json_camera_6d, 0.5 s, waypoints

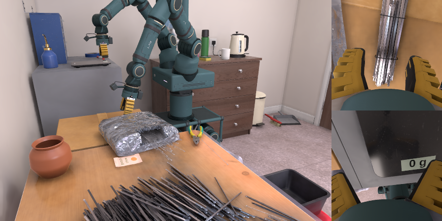R -359 -314 1348, 1 94 33, -36 -31 88, 87. L -187 1 1079, -27 94 22, -36 -31 88, 58. Camera 1104, -2 -94 -33
{"right": {"position": [-0.359, -0.314, 1.348], "rotation": [-0.932, 0.133, -0.336, -0.361, -0.306, 0.881], "gripper": 0.087}, "left": {"position": [-0.187, 0.001, 1.079], "rotation": [-0.891, -0.164, -0.424, -0.362, -0.309, 0.880], "gripper": 0.058}}

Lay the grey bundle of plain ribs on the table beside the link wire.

{"right": {"position": [-0.360, -0.314, 1.348], "rotation": [-0.932, 0.133, -0.336, -0.361, -0.306, 0.881], "gripper": 0.087}, "left": {"position": [-0.200, 0.031, 1.084], "rotation": [-0.884, -0.200, -0.423, -0.354, -0.307, 0.884], "gripper": 0.048}}
